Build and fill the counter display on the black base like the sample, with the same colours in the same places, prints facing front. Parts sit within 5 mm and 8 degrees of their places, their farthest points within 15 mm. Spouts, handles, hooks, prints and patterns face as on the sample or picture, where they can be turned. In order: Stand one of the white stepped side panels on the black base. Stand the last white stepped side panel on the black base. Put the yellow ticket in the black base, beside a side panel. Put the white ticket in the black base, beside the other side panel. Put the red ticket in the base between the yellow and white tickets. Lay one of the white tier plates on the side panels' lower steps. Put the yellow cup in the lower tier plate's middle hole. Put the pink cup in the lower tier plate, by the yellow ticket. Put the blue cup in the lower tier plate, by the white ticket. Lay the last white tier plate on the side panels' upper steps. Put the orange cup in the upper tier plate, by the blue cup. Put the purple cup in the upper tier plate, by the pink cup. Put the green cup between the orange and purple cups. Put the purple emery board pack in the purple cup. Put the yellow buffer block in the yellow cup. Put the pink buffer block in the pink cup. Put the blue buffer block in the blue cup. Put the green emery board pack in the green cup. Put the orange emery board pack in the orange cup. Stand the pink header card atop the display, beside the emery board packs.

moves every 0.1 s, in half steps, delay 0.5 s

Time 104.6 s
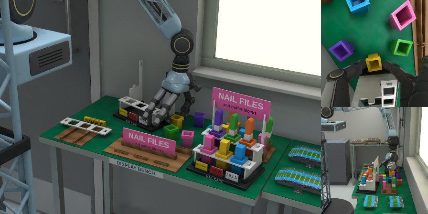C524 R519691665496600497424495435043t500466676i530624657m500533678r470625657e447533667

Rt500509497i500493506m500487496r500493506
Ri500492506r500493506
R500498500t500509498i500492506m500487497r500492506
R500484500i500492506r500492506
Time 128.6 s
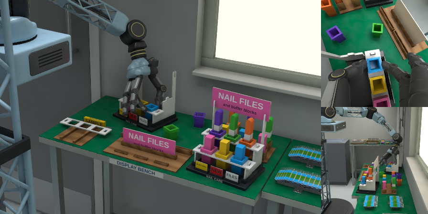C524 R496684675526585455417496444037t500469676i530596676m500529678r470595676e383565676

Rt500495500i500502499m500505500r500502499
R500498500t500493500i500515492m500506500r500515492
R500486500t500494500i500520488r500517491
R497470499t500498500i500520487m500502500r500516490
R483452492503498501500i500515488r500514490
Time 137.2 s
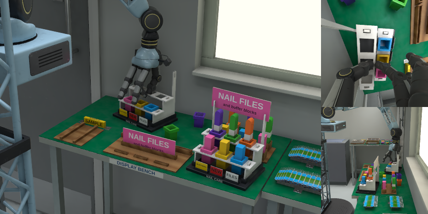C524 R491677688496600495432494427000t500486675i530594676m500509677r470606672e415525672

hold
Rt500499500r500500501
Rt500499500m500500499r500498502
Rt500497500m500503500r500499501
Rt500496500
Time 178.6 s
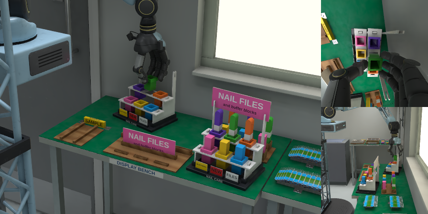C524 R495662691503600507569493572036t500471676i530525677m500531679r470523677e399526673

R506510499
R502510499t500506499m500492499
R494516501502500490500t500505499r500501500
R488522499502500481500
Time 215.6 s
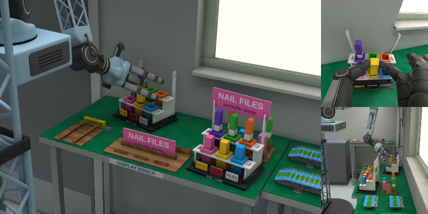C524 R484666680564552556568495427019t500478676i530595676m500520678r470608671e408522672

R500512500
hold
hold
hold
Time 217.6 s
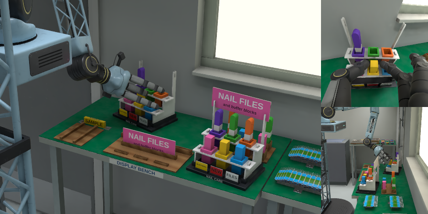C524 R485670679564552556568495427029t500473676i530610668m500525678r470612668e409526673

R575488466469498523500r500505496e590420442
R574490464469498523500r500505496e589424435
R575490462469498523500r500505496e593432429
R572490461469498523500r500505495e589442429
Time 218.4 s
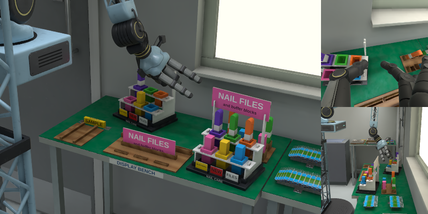C524 R517659664545583533572488431034t500470676i530624657m500527678r470621660e442496653

R537496479483498512500
R535496480483500512500
R535498480483500512500
R539498476484498514500
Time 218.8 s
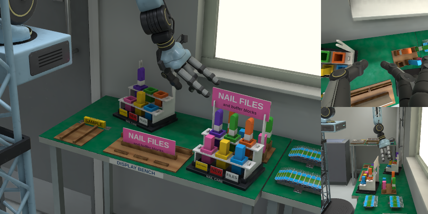C524 R527659658536591520574486434034t500470676i530624657m500527678r470621661e459488639

R547496472482498515500e579510422
R551496468481498515500e564518442
R558498463477498517500e559528456
R574500451475498518500
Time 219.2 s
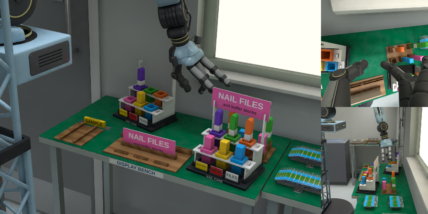C524 R534658653528596508576484437034t500470676i530624657m500527678r470621660e475485625

R587500441480500514500
R592502436487500510500
R589506435492500506500
R588510433e546534451
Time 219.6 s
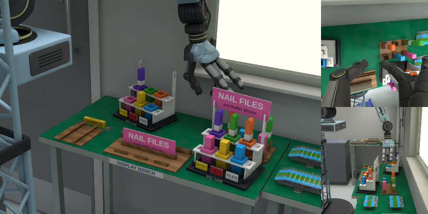C524 R545658645517598494578483440034t500470676i530624657m500527678r470621660e489489611

R586518432e545536449
R583526431e542540452
R571538439e540548462
R557548452
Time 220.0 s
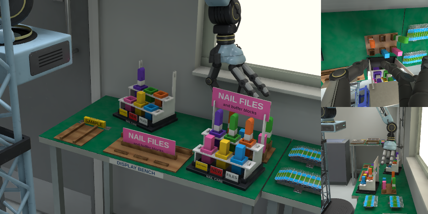C524 R564658632508598483580484442034t500470676i530624657m500527678r470621660e502498602

R537546470
R518536485
R505520496
hold
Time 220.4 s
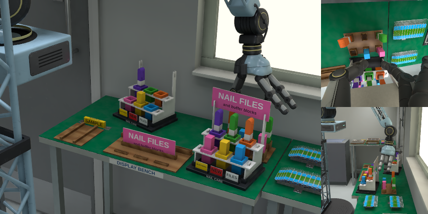C524 R583665616507598483580484442034t500470676i530624657m500527678r470621660e511507591

R498500501
hold
hold
R500508500
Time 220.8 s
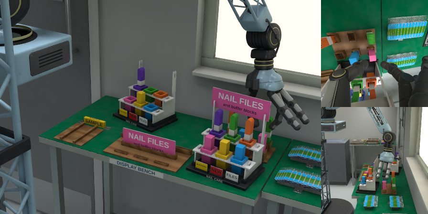C524 R587672613508598483580484442034t500470676i530624657m500527678r470621660e515515589

R499516498502498499500
R499528498
R500534500t500501500m500499500r500504496
R498534501t500504500m500496500
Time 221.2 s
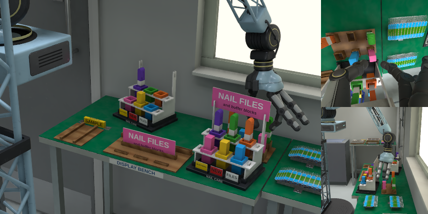C524 R586672613508598483580483442034t500470676i530624657m500527678r470621660e515515590

R498526501t500505500m500495500
R500512500500500500500t500505500m500495500r500504496
Rt500505500m500495500
Rt500505500m500495500
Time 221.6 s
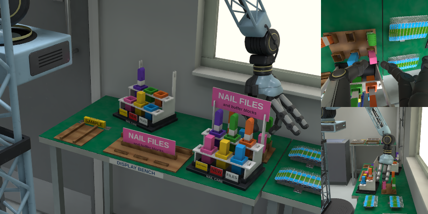C524 R587677613508598484581483443034t500470676i530624657m500527678r470621660e516519590

R500500500t500505500m500495500
Rt500502499m500496498r500504496
Rt500504498i500495504m500492497r500502498
Rt500507497i500493506m500487495r500497502
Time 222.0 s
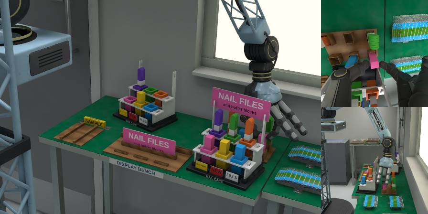C524 R586681613508598483581484443022t500476676i530624657m500522678r470620661e517521591

Ri500493506m500489496r500494504
Rt500508497i500492506m500488496r500494505
R500490500i500492506r500497502
R500474500i500492506r500499501
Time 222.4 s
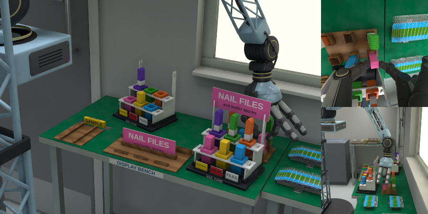C524 R586681613508598483581484443020t500477676i530622659m500520678r470619662e517521591

R498456501i500492505e493468485
R498444501i500492505r500497502e491460484
R490430507i500492505r500498501
R479416516i500492504
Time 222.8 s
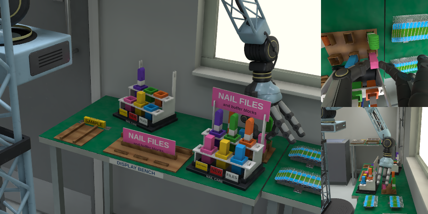C524 R586680613508598483581484443019t500477676i530614665m500520678r470610669e517521591

R457416531i500494503r500498501
R438428543501502502500r500496502
R425446552499504503500i500496502e456442524
R418458557499506503500i500496502r500496502e455450531
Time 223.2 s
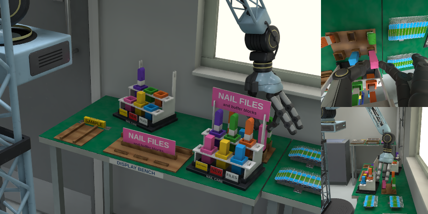C524 R585666614509598484581483443019t500477676i530604672m500520678r470607671e514512589

R415468559499508503500r500496502e454458539
R412474562i500497501r500496502e455464540
R412482562500506500500e455468540
R413484564501508502500i500499500r500496502e456472540
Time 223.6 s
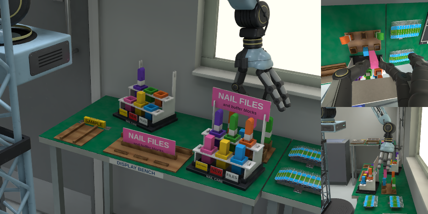C524 R574653622508598484580484442019t500477676i530599675m500520678r470604672e505496593

R413486564501508502500e457478541
R413490564499506503500e457482541
R411494565499506503500e457486541
R411498565501506502500e457490541
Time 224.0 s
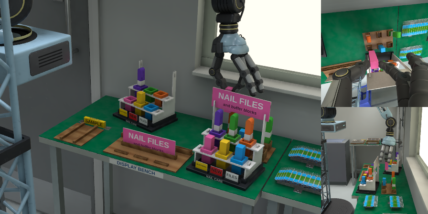C524 R555647635507598483577484438019t500477676i530594677m500520678r470600674e494488601

R412500562501506502500e457492541
R413498564500506500500e459494541
R411498565500506500500
R410500563501506502500
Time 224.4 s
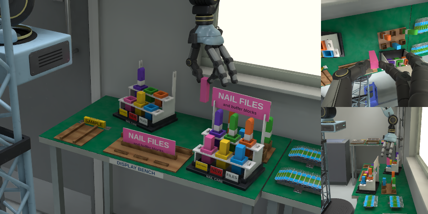C524 R533645651505598483573484434019t500477676i530594676m500520678r470597676e485483611

R412498562501506502500
R412498562501506502500
R409500561501506502500e459502536
R409502561501506502500e461506535
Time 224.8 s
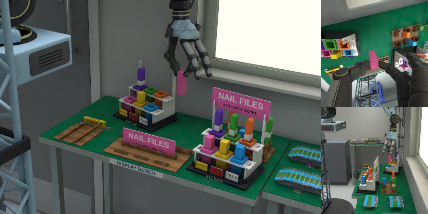C524 R517645663505598483570484431019t500477676i530594676m500520678r470597676e475482620

R414512561501506502500e462512542
R415526560501506502500e462522548
R428544550e471534548
R448558535500502500500e483544545
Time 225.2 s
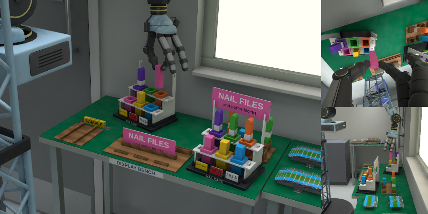C524 R497644677504598483567485427019t500477676i530594676m500520678r470597676e465481629

R472554520
R490540507
R498520501
R502506499
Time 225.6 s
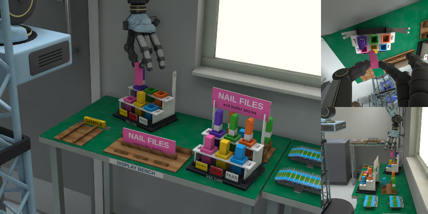C524 R480650689502598483564485425019t500477676i530594676m500520678r470597676e457486639

hold
hold
R499508498
R499516498499498498500
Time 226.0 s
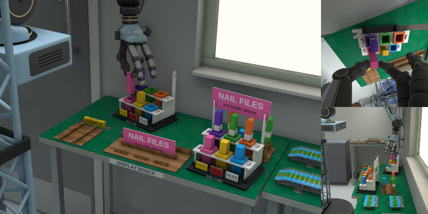C524 R476659692502598483564485424019t500477676i530594676m500520678r470597676e456492644

R499520498
R500520500501498497500
R500526500
R500532500
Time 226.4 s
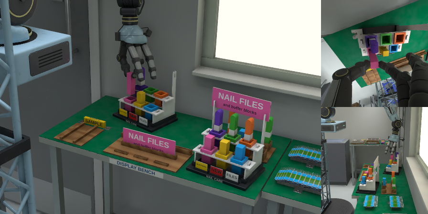C524 R476660692502599483564485424019t500477676i530594676m500520678r470597676e456493645

R500540500
R501544497
R502536499500500500500
R500526500
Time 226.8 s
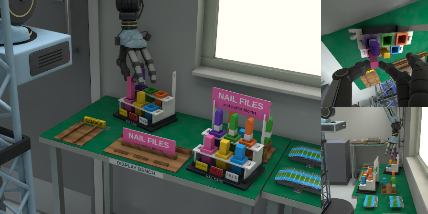C524 R476664691504598483565485425019t500477676i530594676m500520678r470597676e455496647

R500512500
R499504498
hold
hold
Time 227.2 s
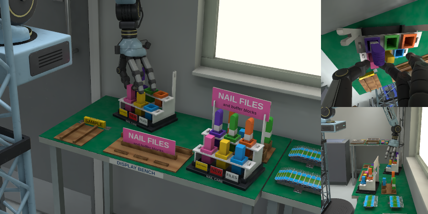C524 R476673691504598483565484425019t500477676i530594676m500520678r470597676e456503651

Rt500506498m500491497r500499500
R500502500t500502499m500497499e508502499
Rt500499500m500501500r500501500
Rr500501500
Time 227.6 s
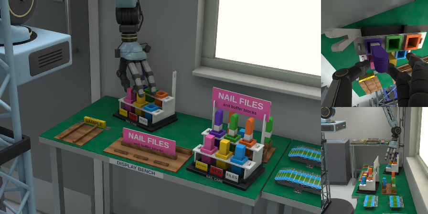C524 R476675691504598483565484425019t500478675i530594676m500520678r470597676e456504652

R499502498t500499500
R499502498t500499500m500501500
Rt500496500m500503500
R500498500t500496500
R500484500t500497500i500504498m500503500r500503498
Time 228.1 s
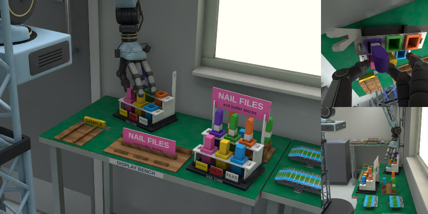C524 R476675691504598483565484425021t500477675i530594676m500521678r470597676e457504651

R504466498t500499500i500516492r500514491
R514446487498496501500t500498500i500520489m500503500r500520487
R527436472498492501500t500498500i500519488r500518488
R547446453499488503500i500515489r500515489
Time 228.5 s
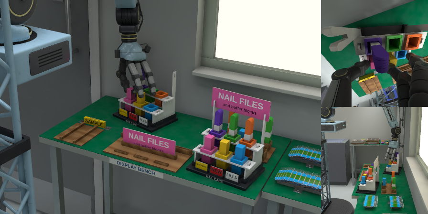C524 R476675691504598483565484425027t500474676i530594676m500524678r470597676e457504652

R564466433497484503500i500511491r500509493e547468448
R579482427495482502500t500499500r500506495e556482448
R584490429495482502500i500504497
R586494432495482502500i500502498
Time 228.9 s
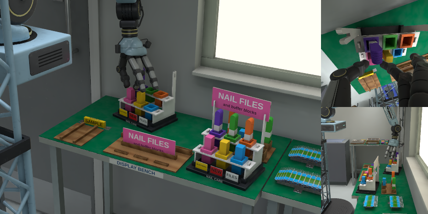C524 R478666689504598482566484427031t500472676i530610668m500526678r470612667e457496646

R587496436495482502500i500501499r500501499
R591498439495482502500e553504458
R594500440496482502500e555508457
R594502442496482500500e552510459
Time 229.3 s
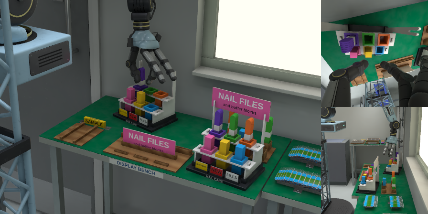C524 R492660676505598481575484436033t500471676i530623658m500527678r470623658e467490635

R593502444496484500500
R592504445497488499500
R593506443498492501500
R592506441
